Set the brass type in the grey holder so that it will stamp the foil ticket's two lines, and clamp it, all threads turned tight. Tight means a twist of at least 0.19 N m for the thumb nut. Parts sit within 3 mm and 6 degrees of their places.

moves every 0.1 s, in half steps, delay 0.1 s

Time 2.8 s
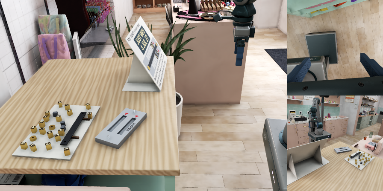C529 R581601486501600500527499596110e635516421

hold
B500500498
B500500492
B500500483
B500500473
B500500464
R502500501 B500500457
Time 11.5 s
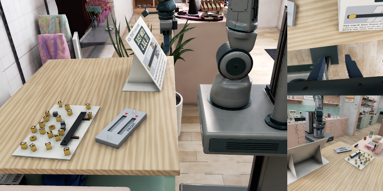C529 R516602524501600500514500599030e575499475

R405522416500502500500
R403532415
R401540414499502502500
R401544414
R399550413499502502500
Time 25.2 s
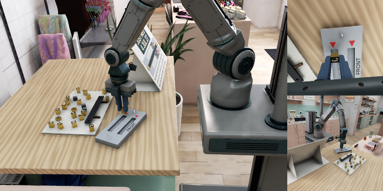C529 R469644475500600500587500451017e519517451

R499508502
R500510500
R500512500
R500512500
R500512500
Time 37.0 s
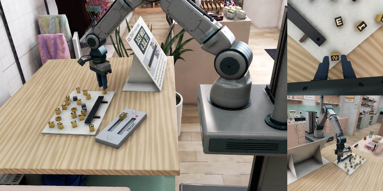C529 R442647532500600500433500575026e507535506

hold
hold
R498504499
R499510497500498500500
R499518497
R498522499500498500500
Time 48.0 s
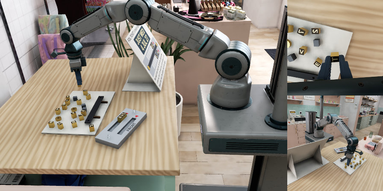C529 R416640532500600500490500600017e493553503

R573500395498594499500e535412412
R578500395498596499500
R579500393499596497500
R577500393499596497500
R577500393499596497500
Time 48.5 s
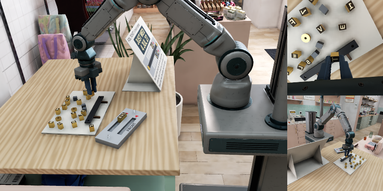C529 R436640504500600500570500571017e502531481

R577500393498596499500
R577500393500598500500
R575500396501596498500
R568502408499590497500
R556504423498582499500
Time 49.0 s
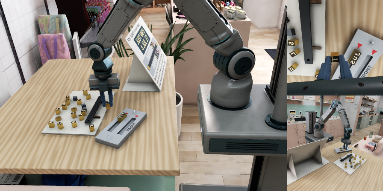C529 R456640476500600500600500491017e514519459

R539510445498562499500
R522518466500540500500
R509518486501520498500
R504514497
R502508501
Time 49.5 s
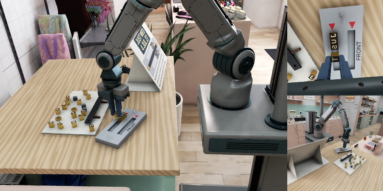C529 R463643465500600501587500451017e519518448

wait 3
R500500500
R500504500
R502508501
R501510503
R499510502
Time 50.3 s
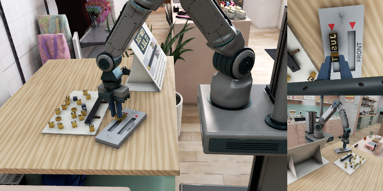C529 R464645465501600500587500451017e518519448

R500510500
R500512500
R502512501
R500512500
R500510500
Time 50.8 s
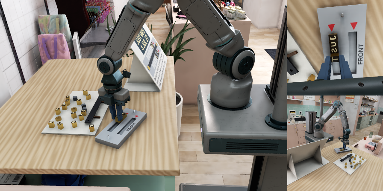C529 R464648466501600500587500451017e516520448

R499510502
R501510503
R501508503
hold
R500502500
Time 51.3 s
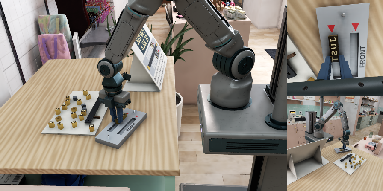C529 R464651466500600500587500451017e514522448

hold
hold
R500502500499500502510
R500502500499500502509
hold
hold
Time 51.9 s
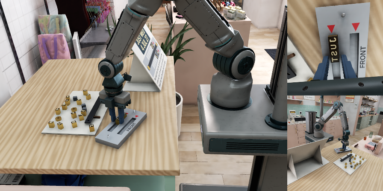C529 R464651466500600500587500451026e514522449

R500498500
R499488502
R498478504500498500500
R489468510500490500500
R475466521500482500500
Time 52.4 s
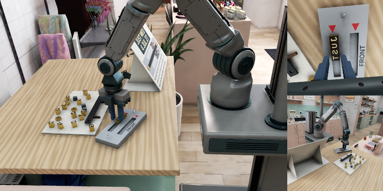C529 R463648466500600500588500453026e515521449

R455476539500470500500
R436490556500458500500
R419498568500450500500
R411498576500448500500
R408498578500448500500
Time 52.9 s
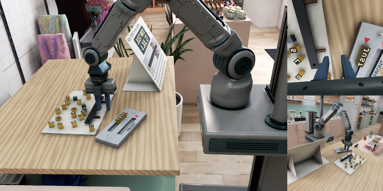C529 R447644480500600500599500486026e510523457

R411500577500448500500
R418502572499450502500
R429504562501454503500
R448508544501464503500
R468514527500476500500
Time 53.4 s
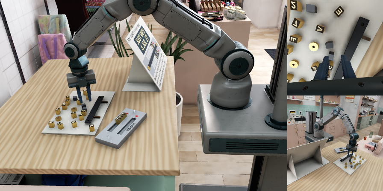C529 R426644498500600500595500531026e496536472

R483516512500488500500
R493514506
hold
hold
hold
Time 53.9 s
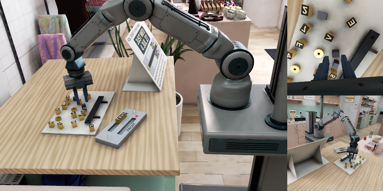C529 R423647501500600500592500538026e493541476

R502506501
R504512502
R504518502
R502520501
R500520500
R500514500
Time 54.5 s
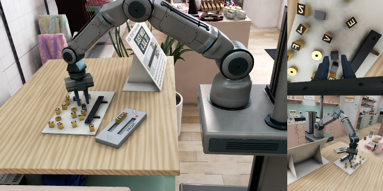C529 R424651501500600500592500538026e492542476

R500506500
R500502500
R500500500500500500484
R500500500
R500500500
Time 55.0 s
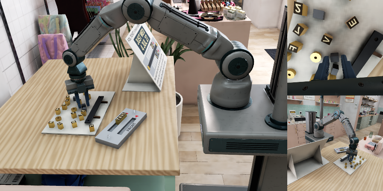C529 R424653501500600500593500538017e491544476

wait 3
R500488500
R501472498
R504456495500502500500
R511450492500508500500
R524454478500518500500
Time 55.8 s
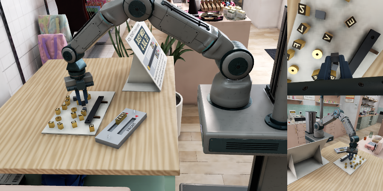C529 R424648501500600500593500537017e493541475

R540466461500530500500
R556482442500538500500
R570494431500544500500
R578500424499548497500
R579500422499548497500
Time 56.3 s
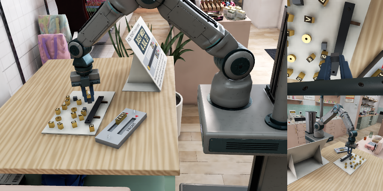C529 R435640489499600500600501510017e503529466

R579500422501548498500
R578500424500548500500
R571502429500546500500
R560504442499540497500
R541512460499530497500
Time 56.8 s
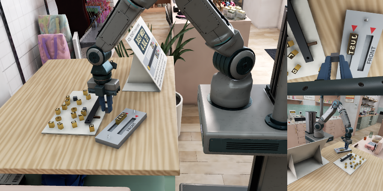C529 R456640469499600500594501466017e516519452

R522516477500520500500
R511518490
R504514497
R500508500
hold
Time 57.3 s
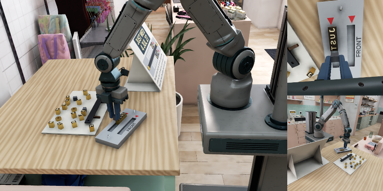C529 R462644462500600500587500451017e518519448

hold
hold
R500502500
R500504500
R500508500
R500510500
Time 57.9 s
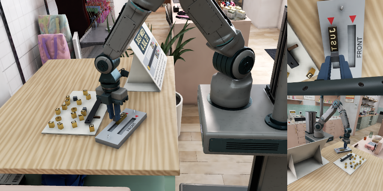C529 R462645462500600500588500452017e517519448

R500510500
R500510500
R502512501
R501512503
R499510502
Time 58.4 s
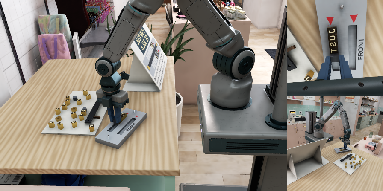C529 R462648462500600500588500452017e516521447

R498510499
R500510500
R501510503
R501508503
R500506500
